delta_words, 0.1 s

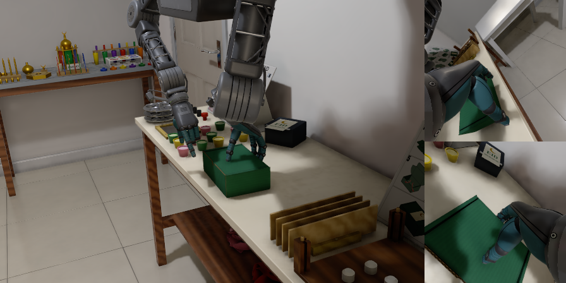R 66 555 1343, -18 98 -11, 82 21 53, 91, tips 14 -7 124, 21 99 126, 4 99 126, -12 100 122. L -106 518 1358, 9 99 9, -36 -5 93, 72, tips 15 12 123, 15 -106 124, 6 -44 75, -10 -40 67. Base. Camera 1427, -2 35 94, 100 5 0

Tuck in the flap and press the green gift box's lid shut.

R right 4 up 7 away 1 tipnear 1 tipleft 1 close 1t501500500i500499500m500500500r500500500 L right 10 up 3 away 4 ccw 3 close 19t500483502i500511502m500500500r500500501 B500500500
